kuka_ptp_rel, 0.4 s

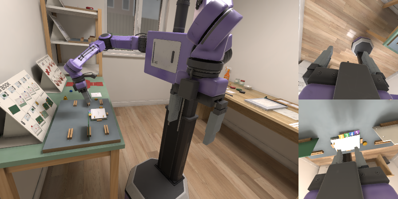R joints 88 62 67 97 -50 -94 77, 427 -315 896, -32 10 -94, -31 -95 0, 40. L joints 156 -5 -32 112 37 -61 -25, 426 418 1112, 0 0 -100, 0 -100 0, 94. Torso joints 833. Base. Camera 704 587 1294, -60 -70 -38, -78 62 10

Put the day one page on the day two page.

R: PTP_REL {A1 4.14, A2 19.38, A3 -1.68, A4 21.88, A5 -28.68, A6 9.25, A7 5.59}
L: PTP_REL {A1 0.08, A2 -0.03, A3 -0.01, A4 0.09, A5 -0.01, A6 0.02, A7 -0.03}
